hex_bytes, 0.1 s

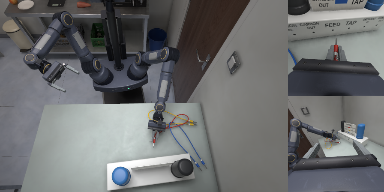R -363 741 476, 89 18 -41, -43 8 -90, 110. L 108 1055 244, -12 61 -78, -99 0 15, 13. Base. Camera 1130, 3 88 47, 100 -4 0

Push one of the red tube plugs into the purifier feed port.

8008008008008008000007FD8228328B67F7776FFF800800800
